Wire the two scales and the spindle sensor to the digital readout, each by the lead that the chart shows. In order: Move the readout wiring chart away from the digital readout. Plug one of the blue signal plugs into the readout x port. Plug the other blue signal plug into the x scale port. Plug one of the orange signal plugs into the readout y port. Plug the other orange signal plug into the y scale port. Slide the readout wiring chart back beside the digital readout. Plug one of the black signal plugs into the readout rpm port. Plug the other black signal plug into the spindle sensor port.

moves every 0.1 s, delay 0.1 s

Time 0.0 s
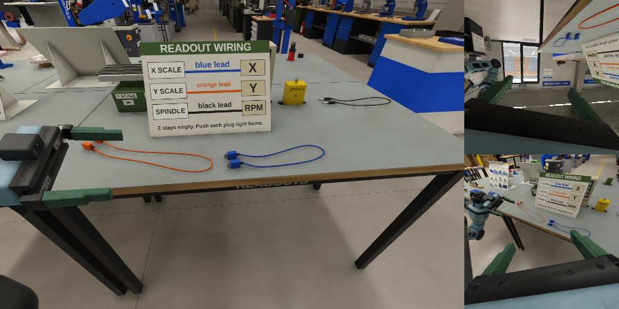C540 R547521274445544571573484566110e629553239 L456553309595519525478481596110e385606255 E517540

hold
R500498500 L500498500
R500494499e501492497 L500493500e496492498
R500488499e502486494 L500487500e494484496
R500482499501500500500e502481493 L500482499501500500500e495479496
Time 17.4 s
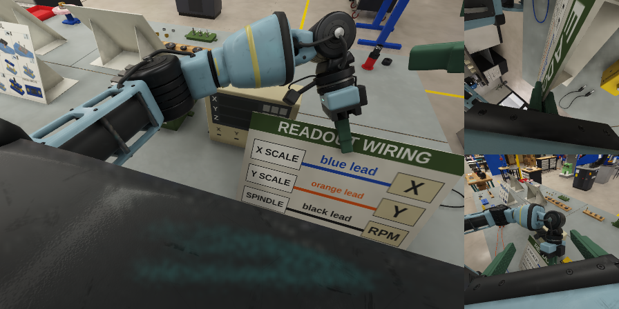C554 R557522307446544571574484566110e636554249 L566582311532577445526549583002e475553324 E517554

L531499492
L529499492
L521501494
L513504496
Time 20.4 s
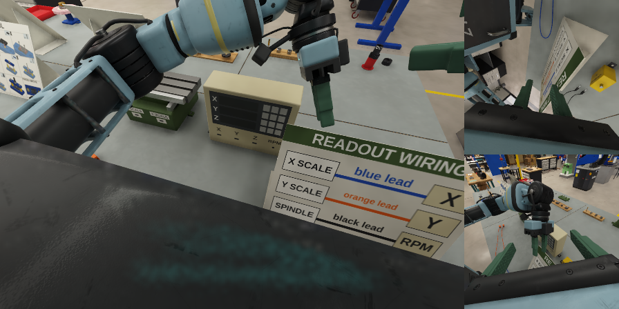C554 R557522307445544571574485566110e636554249 L538564312526583451523544587035e449544332 E518554

L441518474515505519492
L443524473515505519500e478485500
L446528474515505519500
L449533474515504519500
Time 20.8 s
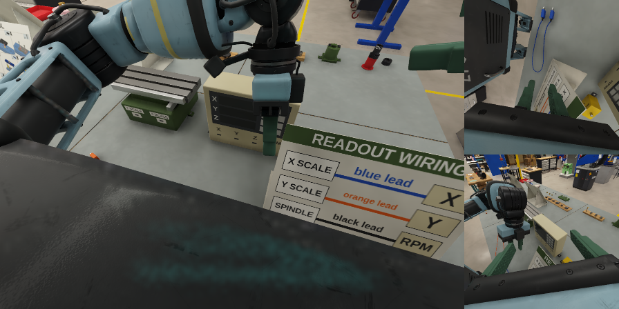C554 R557522307445544571574485566110e636554249 L513573301499596471519529594027e438538332 E517554

L454538475515504519500e500490499
L459544477514504518500e509490499
L464548479513504516500e517501500
L470552482511503514500e523516501
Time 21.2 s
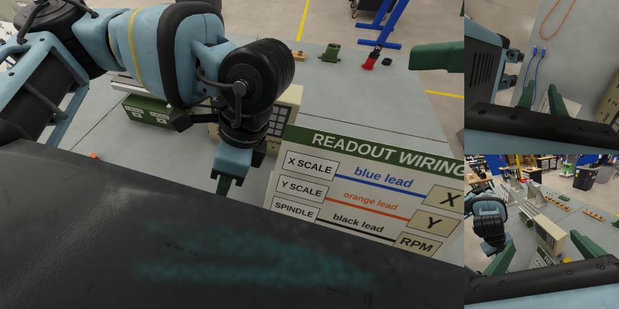C554 R557522307445544571574484566110e636554249 L493591291473596493519512598027e441536332 E517554

L476555485509503512500
L482556489507503510500
L488553493506502508500
L493544497505501506500
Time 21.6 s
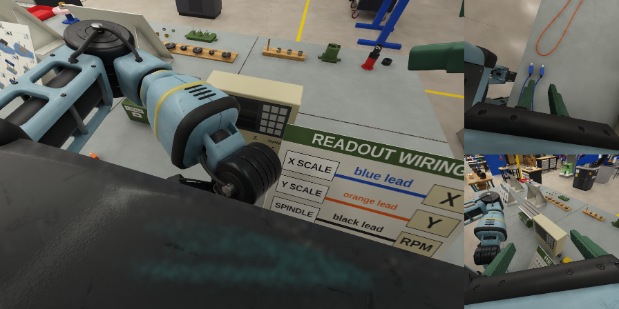C554 R557522307446544571574485566110e636554249 L484614286457590507521503598027e452550331 E517554

L497533499503501503500
L499521499
L499511499501500500500
L500504500
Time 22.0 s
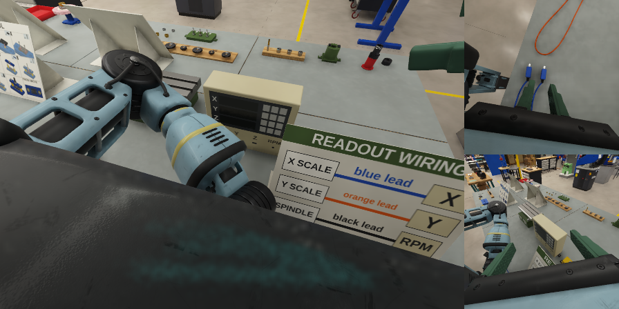C554 R557522307446544571574484566110e636554249 L482627285453587511522500597027e455556330 E517554

hold
hold
hold
hold
L489509504500497500500
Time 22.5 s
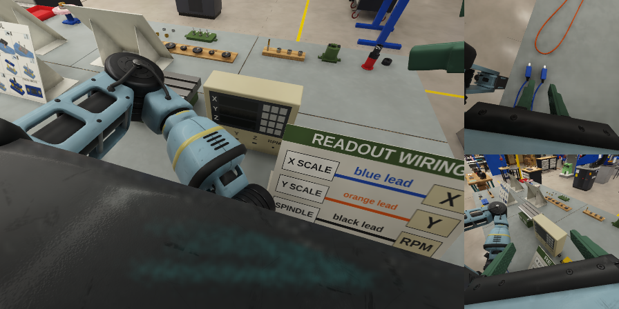C554 R557522307445544571574484566110e636554249 L483628285453587511522499598027e455556330 E517554

L478518508500495500500
L478520508499496500500
L484516506499497500496
L490514504
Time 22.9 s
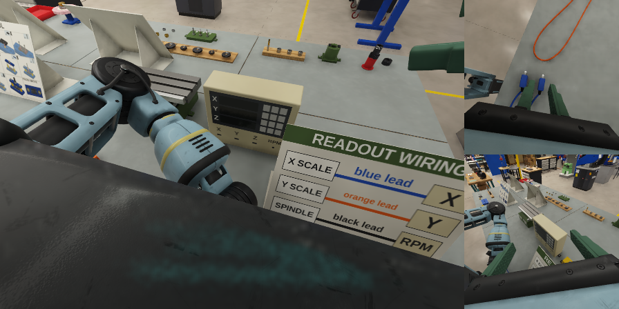C554 R557522307446544571574484566110e636554249 L474635288452587507516501599023e446560330 E518554

L495512501
L498508500
hold
hold
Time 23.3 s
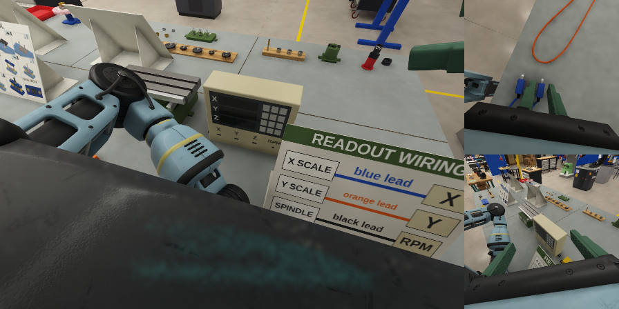C554 R557522307445544571574484566110e636554249 L473639288452587507516501599023e444562330 E517554

L500499500501500500485
hold
hold
hold
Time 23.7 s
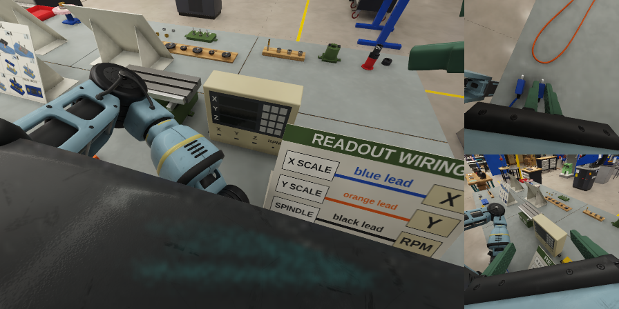C554 R557522307445544571574484566110e636554249 L473638288452587508516500599012e444561330 E517554

L500500501498500500500
L501500502492500501496e494495501
L501499503485500502500
L501499504481500503500
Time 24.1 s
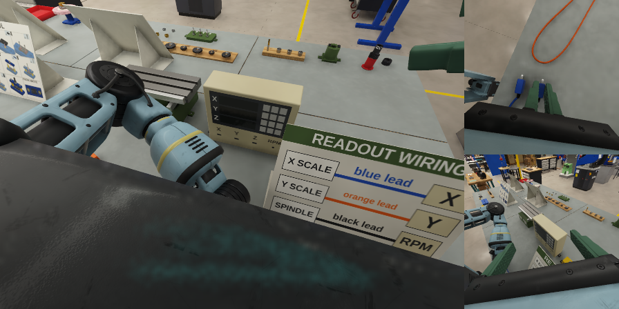C554 R557522307445544571574484566110e636554249 L473638289450587498516512598012e442560331 E518554

L500499504480500503500
L501500503481500503500
L501500503481500503500
L501500504481500503500
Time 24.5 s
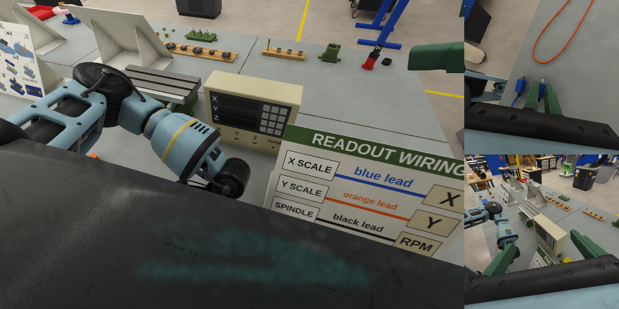C554 R557522307446544571574485566110e636554249 L473638291446580473514541590012e437562330 E518554

L500501504481500503500
L500501503481500503500
L500502503483500502510
L500501502490500501503
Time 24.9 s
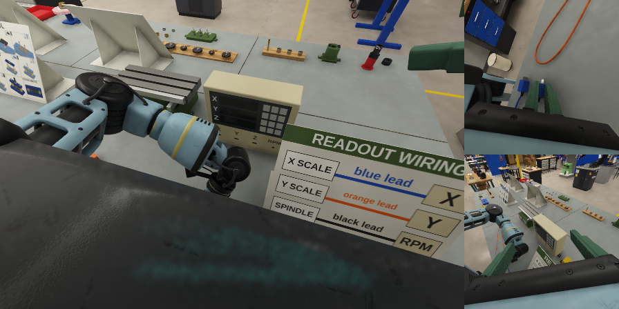C554 R557522307446544571574484566110e636554249 L474639292443567452512565575017e437566329 E517554

L500501501498500501500
L501501503508500499503
L501501506516500498507
L501501508519500497500
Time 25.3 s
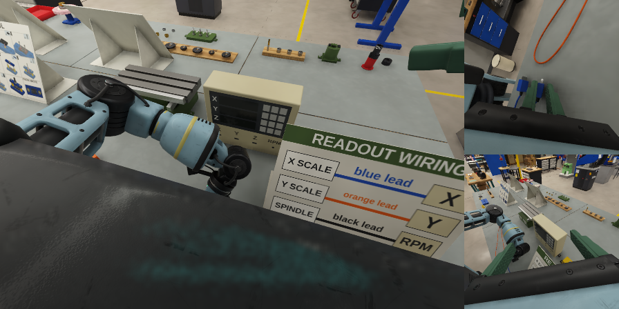C554 R557522307445544571574484566110e636554249 L474639294444571458513558581022e437565329 E517554

L501502509519500497505
L501502509519500497500
L502502508519500497506
L501499505519500497500
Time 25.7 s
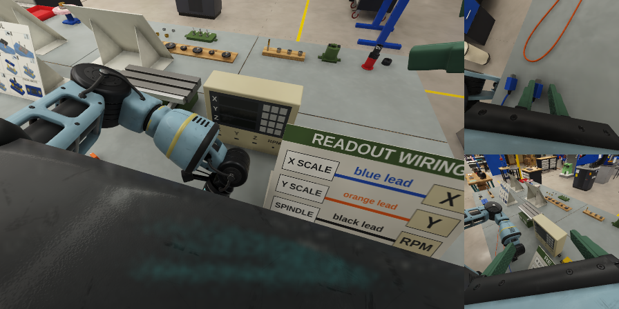C554 R557522307445544571574485566110e636554249 L474640297448583480515532594033e437561330 E517554

L500496500519500497505
L499495493519500497500e513492502
L498496488518500498500
L499497491511500498500
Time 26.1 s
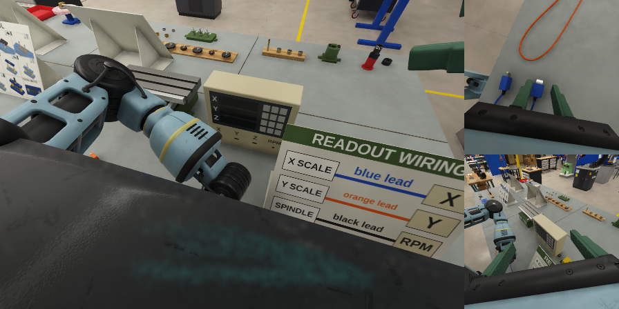C554 R557522307445544571574485566110e636554249 L474638295451587505516503599038e442558331 E518554

hold
hold
hold
hold
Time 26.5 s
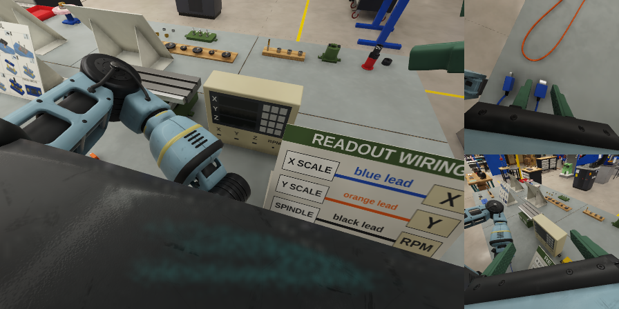C554 R557522307445544571574484566110e636554249 L474638294452588508516500599038e443558331 E518554

L500500499
hold
hold
L503503500501504506497
L506506501502507510500
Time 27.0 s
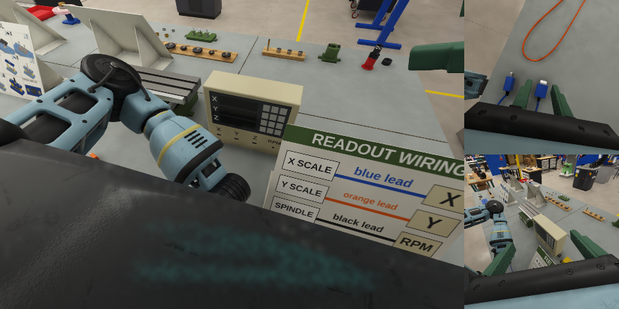C554 R557522307445544571574484566110e636554249 L474638294451587508516500599038e446558331 E517554

L505508501502505507500
L502508500
L499506500500500501500
L499504500
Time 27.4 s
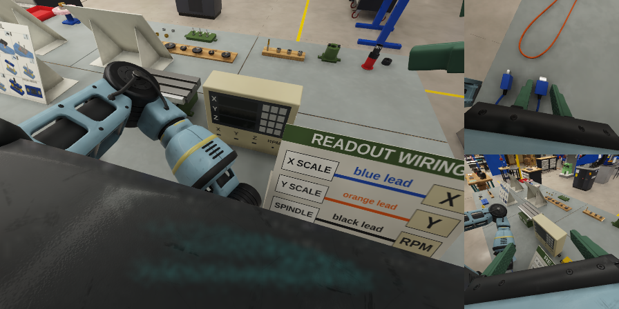C554 R557522307445544571574485566110e636554249 L475641294445582513522500598035e451561330 E517554

hold
hold
L501500500500500499465
hold
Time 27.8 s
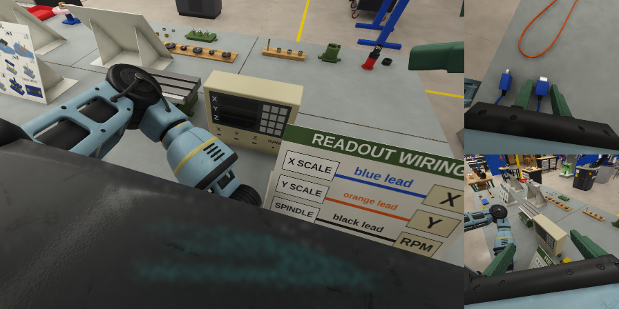C554 R557522307445544571574484566110e636554249 L475642294444582513522500598035e451562330 E517554

L500500500500500500500
hold
hold
hold
hold
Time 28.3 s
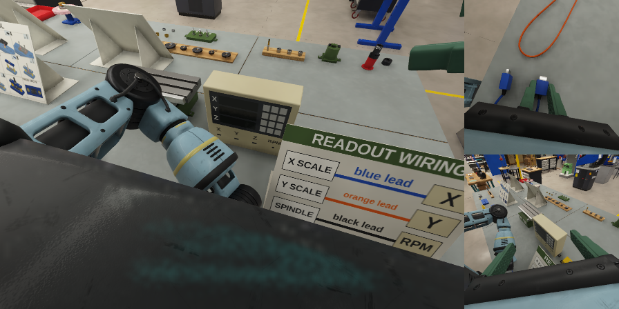C554 R557522307445544571574485566110e636554249 L476642294445582512522500598022e452562330 E517554

hold
L500484502500503500500
L500467505500506500500
L501454512500510500500
L502449519500514500500
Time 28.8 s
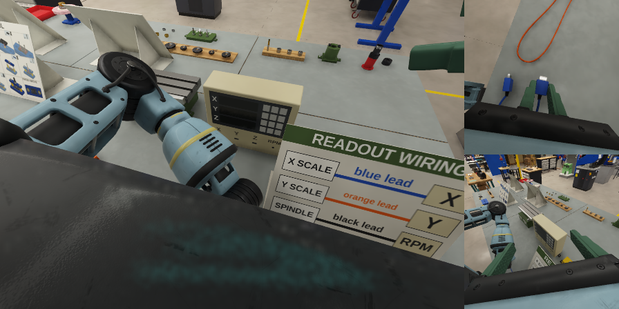C554 R557522307445544571574484566110e636554249 L476629297446582518531500595023e450553331 E517554

L503449528500518500500e493443502
L503453536500520501500e490439498
L503459542500523501500e479451496
L502465545500525500500e470464494
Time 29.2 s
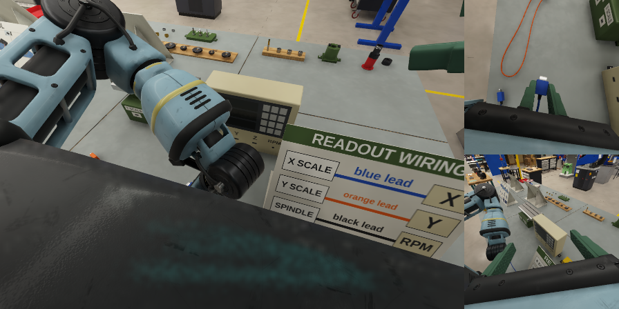C554 R557522307445544571574484566110e636554249 L477609312453582533558500582023e444530331 E517554

L502472547500526500500e467473494
L502478547501526500500e466479492
L501485545501527500500e463490493
L501489544501527500500e461497492
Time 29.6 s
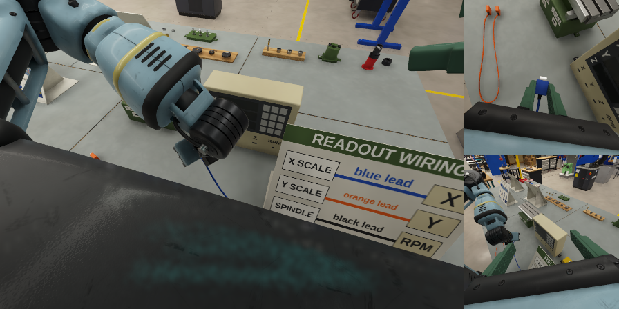C554 R557522307445544572574484566110e636554249 L478599331469582548585500553022e428521328 E518554

L500496541500526500500
L500499539501526500500
L499506535501527500500
L498511533501527499500
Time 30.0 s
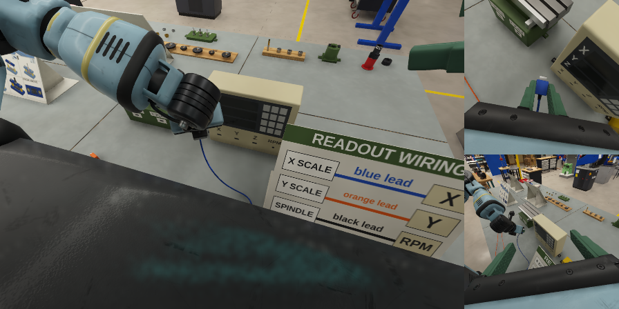C554 R557522307445544571574485566110e636554249 L478599348490582557599501517022e413522324 E518554

L497518529500527499500
L496527525500526500500e468527491
L495537519500522500500e474535494
L495544513500517500500e483537496
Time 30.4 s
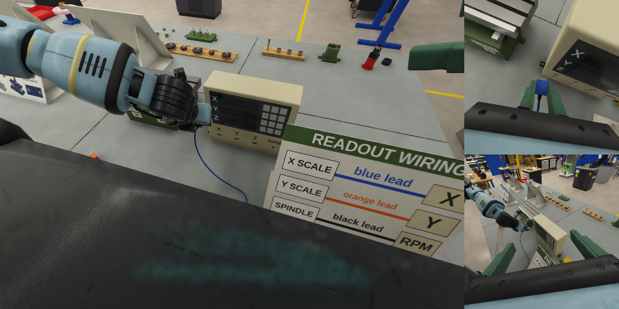C554 R557522307446544571574485566110e636554249 L476609359511582556598501479022e400532320 E517554

L497541507500510500500e491533498
L498532503
L499522499
L500511499
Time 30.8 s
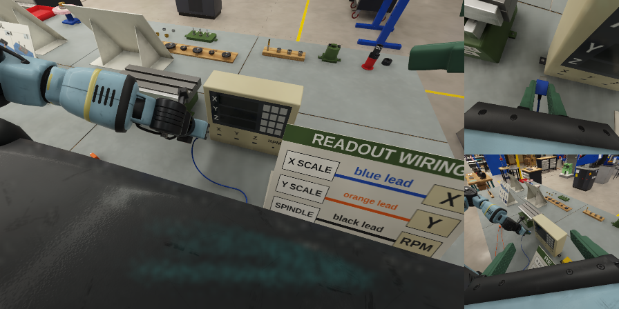C554 R557522307445544571574484566110e636554249 L475623362516582555596501471022e398543320 E517554

L500505499
hold
hold
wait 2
L512507500500501500500
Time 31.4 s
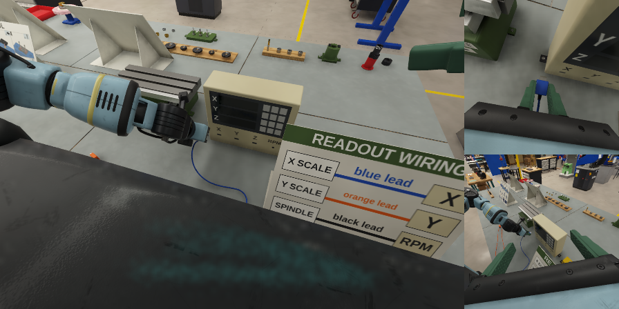C554 R557522307445544571574484566110e636554249 L475624361516582555596500471022e399543320 E517554

L523514500
L526517500500500501500
L524515500500500501500
L518511500
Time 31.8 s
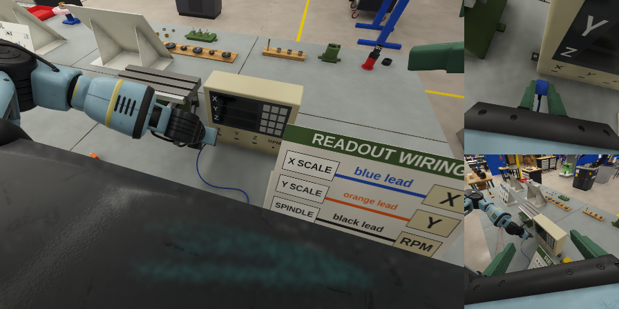C554 R557522307446544571574485566110e636554249 L484630362516582555595501470022e409548325 E517554

L511506500
L505503501
L501501501500500501500
L500500501
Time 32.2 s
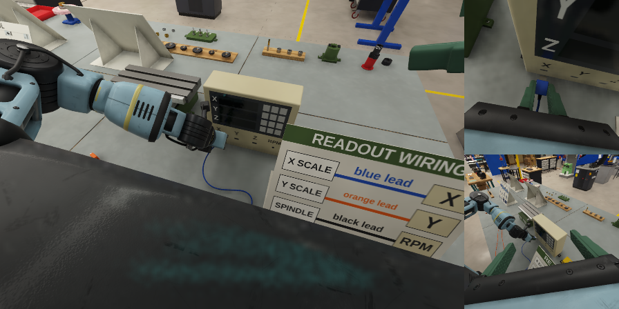C554 R557522307446544571574484566110e636554249 L489633362516582555595502470022e413549327 E517554

hold
hold
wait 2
L500500501
L499498503501500500500
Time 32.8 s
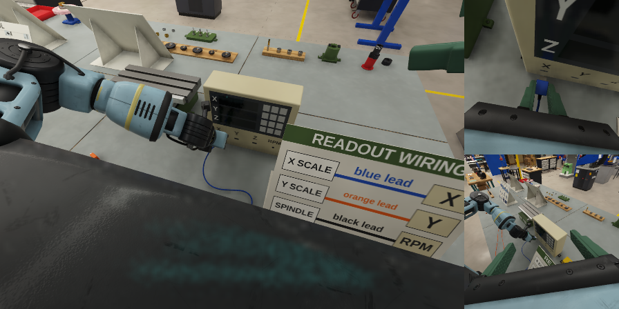C554 R557522307445544571574485566110e636554249 L488633362515582555595502470022e413549327 E517554

L500498505502500500500
L501499505
L501500505
L501500506
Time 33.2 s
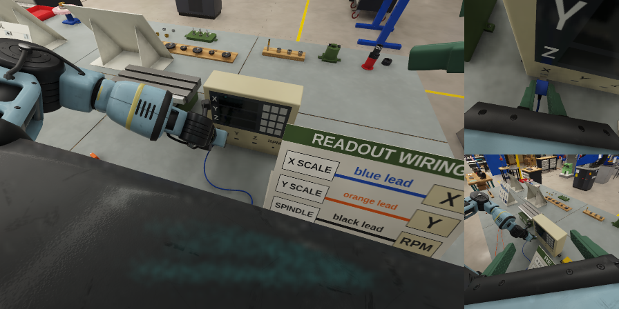C554 R557522307445544571574485566110e636554249 L489632364515581556595503470022e413549327 E517554

L502500506
L502500505
L502499507
L502499508
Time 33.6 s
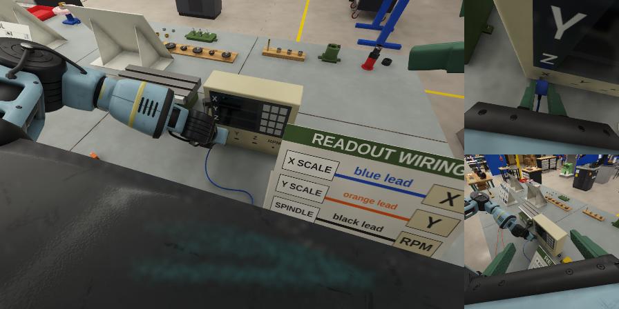C554 R557522307446544571574484566110e636554249 L489632366515582556595503470022e414549328 E517554

L502499510502500499500
L503499511
L503499512
hold
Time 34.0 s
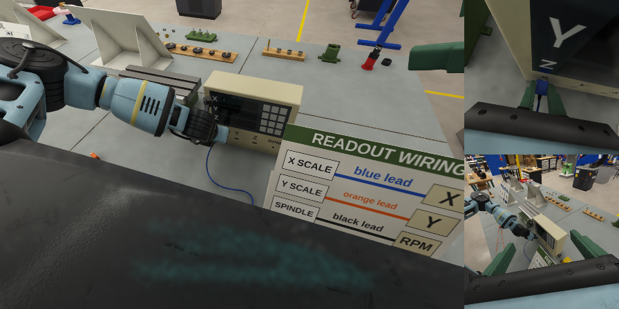C554 R557522307446544572574484566110e636554249 L490632368516582555595502470022e415549328 E517554

hold
L500499504
L499499501
L499499500501499500500
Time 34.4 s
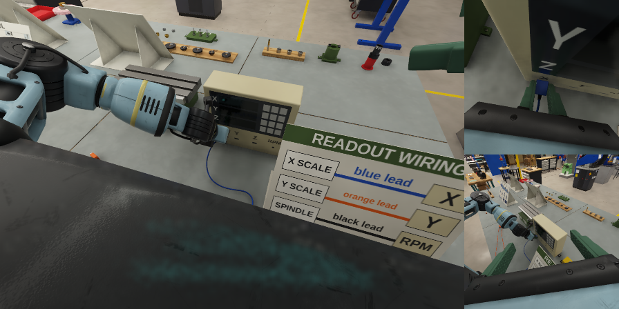C554 R557522307445544571574484566110e636554249 L490632367516581556595502470022e414549327 E517554

L499499499
hold
hold
L500500500500500500500
hold
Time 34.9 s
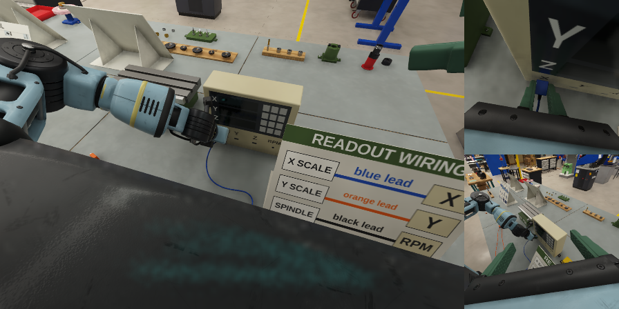C554 R557522307445544571574484566110e636554249 L490632367516581556595502470022e414549327 E517554

hold
hold
L499500499500500500513
hold
hold
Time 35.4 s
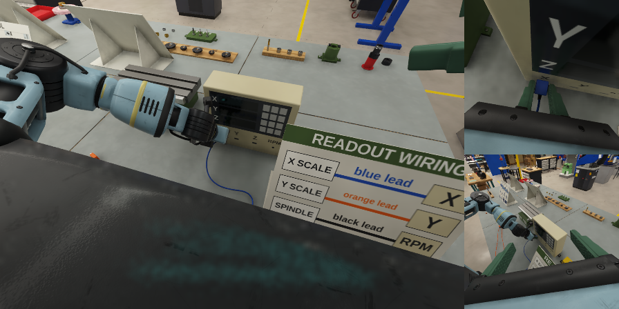C554 R557522307445544571574485566110e636554249 L489632367516581556595502470035e414549327 E517554

hold
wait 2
L499484495500499500500
L497467489500497500500
L498452488500492500500
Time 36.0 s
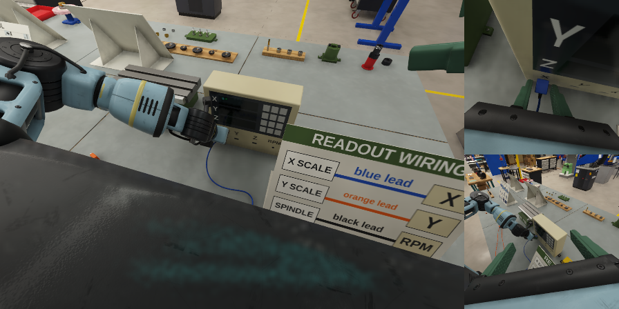C554 R557522307445544571574485566110e636554249 L489627365515581556596502471035e412545326 E517554

L500447488499486500500
L503446483498480500500e513471503
L505451475498476500500
L507459469498474500500
